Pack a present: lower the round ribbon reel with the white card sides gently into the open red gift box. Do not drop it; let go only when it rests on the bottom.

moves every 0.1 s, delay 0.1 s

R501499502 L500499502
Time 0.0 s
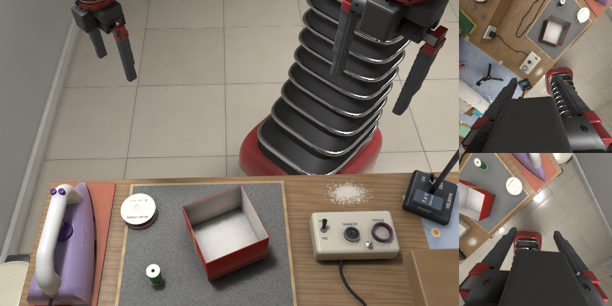C555 R440642406500600500429500570080e463565450 L535598347500600500429500570080e569536383

R495498506 L494502502499500500500
R488498511 L484507502498501501500e486511499
R478498519 L469515504497502503500
R470499526 L455523506496502505500
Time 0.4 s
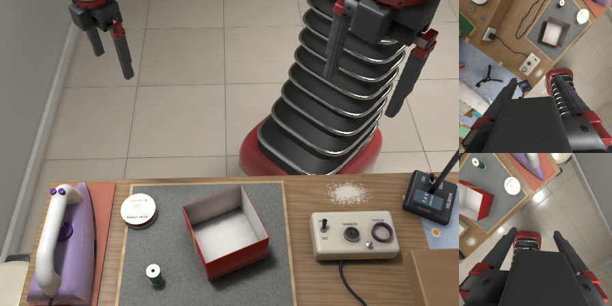C555 R436641409500600500429500570080e460565452 L530601347499600499429500571080e565539383

R469499527 L446529507495503506500
R474499523 L443530508494503507500
R484499515 L442531509493504508500
Re496498501 L442531509492504509500e471539515
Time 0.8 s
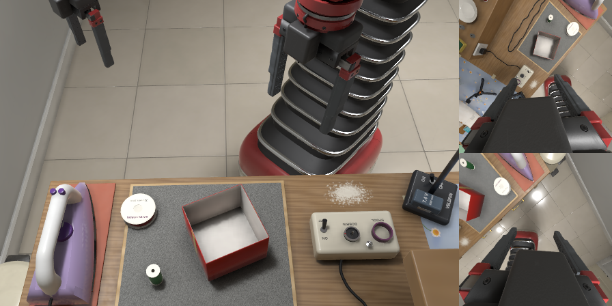C555 R426642417500600500429500570080e454565458 L510612350491599493432499573080e555545387

Re499498498 L447529510492504509500e474542516
Re499498497 L453527511493503509500e475546518
L461522509493503507500e475542519
L460523512493503508500e471548523
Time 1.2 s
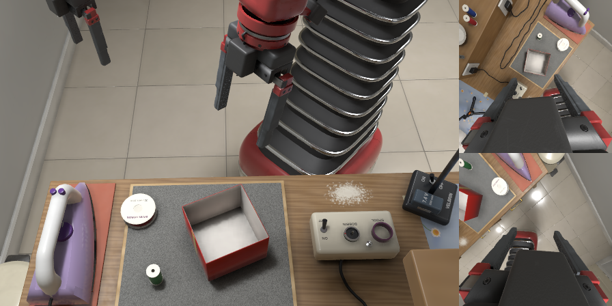C555 R426642417500600500429500570080e454565458 L493622353481597486436499577080e546560393

L455527514493503508500e467549530
L451532517493504509500e466548532
L448533518492504509500e464546534
L447534520492504509500e463546537
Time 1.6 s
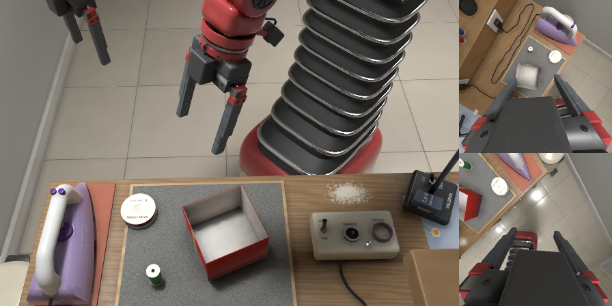C555 R426642417500600500429500570080e454565458 L476633358470593479440498580080e535577404

L448535522492504508500e462547538
L450535523492503508500e468542534
L453535524493503507500e475535526
R501498502 L458530522494502506500e483523517
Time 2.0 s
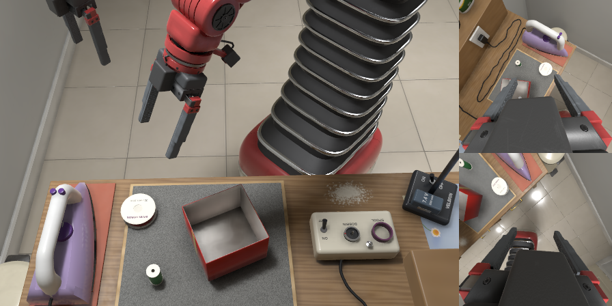C555 R426642417500600500429500570080e454565458 L458646366460588474443499582080e523592416

L467522518495502505500
L479513512
L489506507
hold
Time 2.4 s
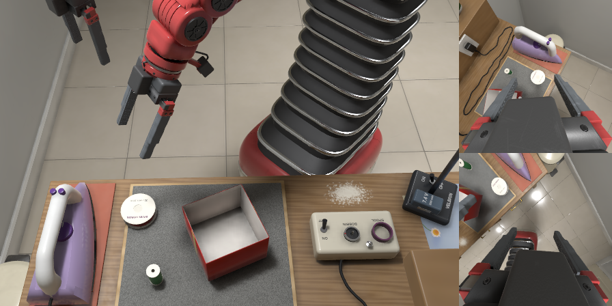C555 R426642417500600500429500570080e454565458 L448653372457585471445500583080e520596420

hold
hold
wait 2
R502498502 L502497501
R503498503
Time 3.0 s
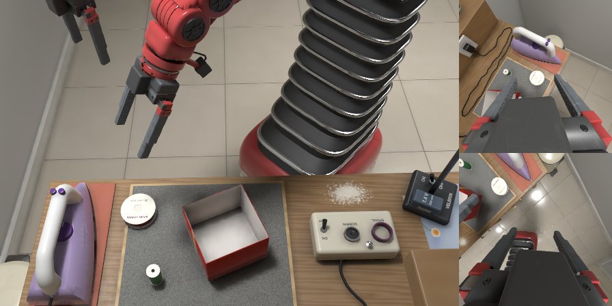C555 R426642417500600500429500570080e454565458 L448653372456585471445500583080e520596420

R503498503 L502497501
hold
hold
R502499502
hold
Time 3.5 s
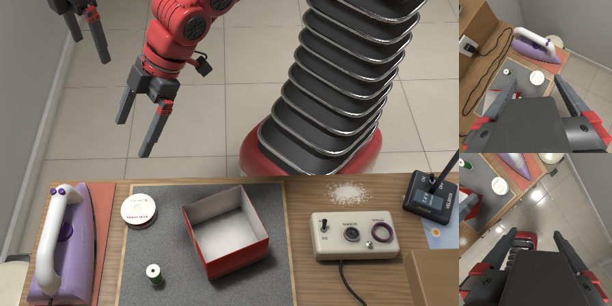C555 R426641417500600500429500570080e454566459 L448653372456585471445500583080e520596420

hold
R501502502 L502501501
R501507502e499509498 L502507501e500508497
R502514502e500516498 L501514501e500515497
R502521502e500523499 L501520501e500522497
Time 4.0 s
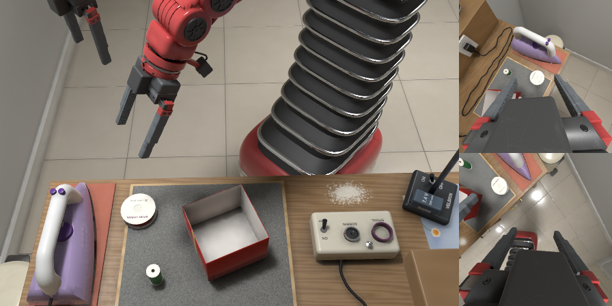C555 R426643417500600500429500570080e454569459 L448654372456585471445500583080e520599420

R501526502e499525498 L500524501e500525497
R501531502e499528497 L501530501e500529497
R502533501e500529497 L501533501e500530496
R502530501e500528497 L501530501e500529497
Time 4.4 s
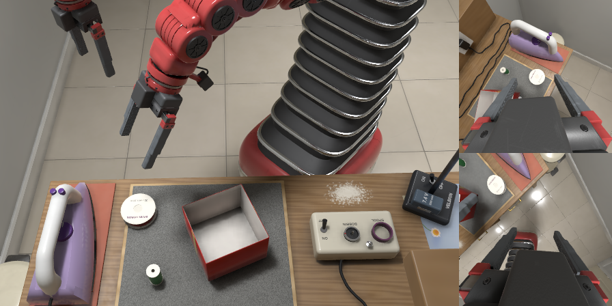C555 R426653418500600500429500570080e454579459 L448664372456585471445500583080e520609420

R502528501e500527498 L501528500e500528497
R501525501e499526498 L501525500e500526497
R501525502e499525498 L501525501e500526497
R501526502e499526498 L501526501e500526497
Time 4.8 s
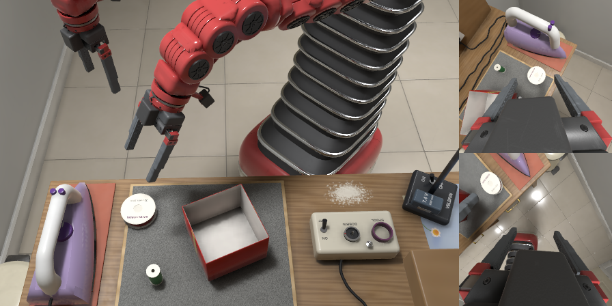C555 R426664417500600500429500570080e454589459 L448675372456585471445500583080e520619420

R501527501e499526498 L501526501e500526497
R501526501e500526498 L501526500e500526497
R501525501e500525498 L501525500e500526497
R502525501e500525498 L501525501e500526497
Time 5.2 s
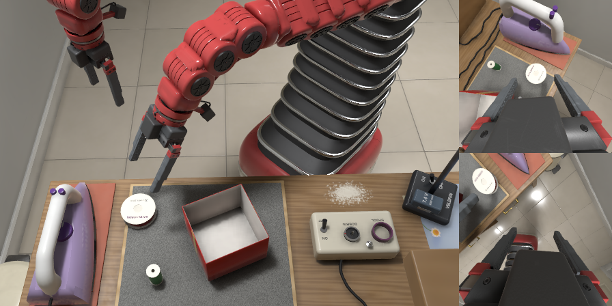C555 R426674417500600500429500570080e454599459 L448685372456585471445500583080e520629420

R502525502e499525498 L501525501e500526497
R502526502e499526498 L501526501e500526497
R501526502e499525498 L501525500e500526497
R501525501e499525498 L501524501e500525497
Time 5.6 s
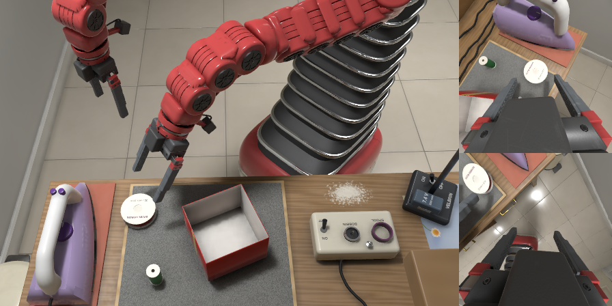C555 R426683418500600500429500570080e454609459 L448695372456585471445500583080e520639420

R501520501e499523498 L501520501e500523497
R501514501e499517498 L501514501e500518498
R501507502 L501507501
hold
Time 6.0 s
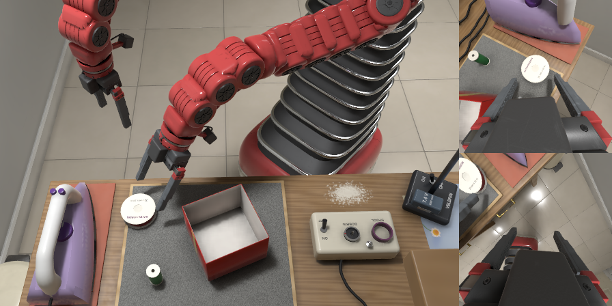C555 R426691417500600500429500570080e454616459 L448702371456585471445500583080e520646420

hold
hold
hold
hold
L500500500
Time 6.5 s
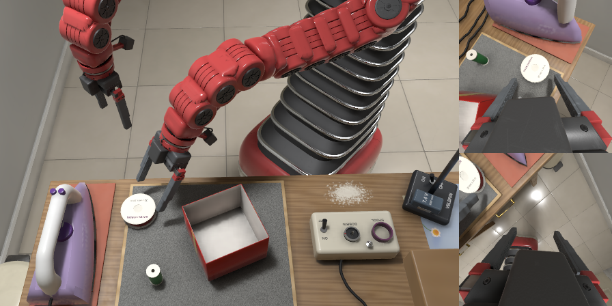C555 R426691418500600500429500570080e454616459 L448702372456585471445500583080e520646420

L499508500
L498516499
L498520498
L498519497
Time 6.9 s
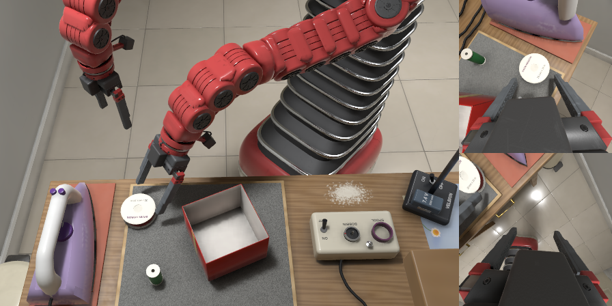C555 R426691418500600500429500570080e454616459 L447707371456585470445500583080e520647418

L495517499500501501500
L492513496
L490508494
L489504492
